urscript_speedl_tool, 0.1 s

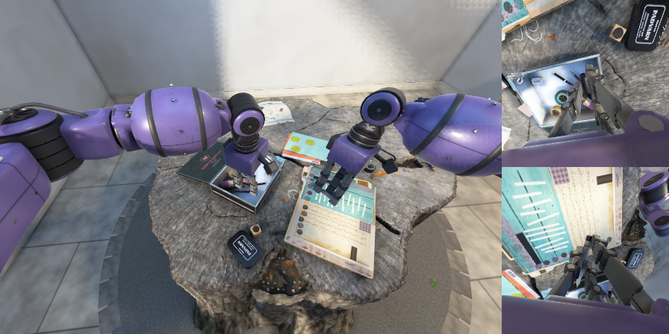R 218 454 309, -20 97 -17, -73 -26 -63, 11. L -7 476 351, 2 100 3, -52 4 -86, 14. Head -6 49. Camera 1121, 0 75 66, 100 0 0

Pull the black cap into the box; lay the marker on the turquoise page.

speedl(in_tool([0.049, -0.150, 0.000, 0.41, -0.01, 0.00]), a=5) # right
rq_move(255) # right
speedl(in_tool([0.000, 0.002, 0.115, -0.09, 0.01, -0.06]), a=5) # left
rq_move(255) # left
set_head([0.00, 0.00])
